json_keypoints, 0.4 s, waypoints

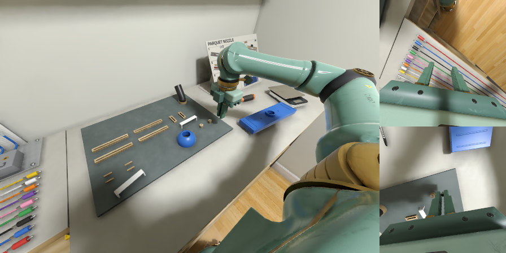R 464 -398 74, 0 0 -100, -100 5 0, 8. L 459 354 159, 0 0 -100, -39 92 -1, 43. Base. Head -37 44. Camera 213 -49 403, 57 -43 -70, -60 -80 0
{"right": {"points": [464.1, -397.9, 194.3, 477.7, -399.1, 74.2, 449.8, -397.8, 74.3]}, "left": {"points": [458.3, 354.4, 278.9, 446.7, 383.0, 158.7, 471.0, 324.9, 159.0]}, "base": [0.0, 0.0, 0.000], "head": [-0.642, 0.771]}

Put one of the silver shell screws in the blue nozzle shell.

{"right": {"points": [393.5, -517.5, 195.7, 402.8, -519.6, 75.7, 383.0, -517.1, 75.7]}, "left": {"points": [458.2, 354.5, 278.8, 446.6, 383.2, 158.6, 470.9, 325.0, 159.0]}}
